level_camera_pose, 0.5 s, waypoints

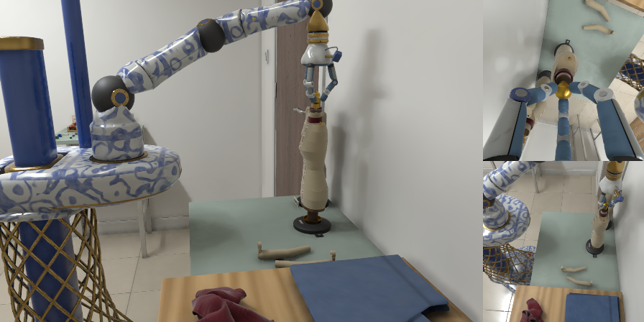R 218 121 1161, 1 100 1, -100 1 9, 22, tips 0 -19 146, 16 9 147, -17 9 147. Base. Camera 533, 0 26 97, 100 2 0
R554530540501600501400501509022t500500500i500500500m500500500 B500500500

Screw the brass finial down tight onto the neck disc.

R554530540501600501400501509035t500493500i506504500m494504500
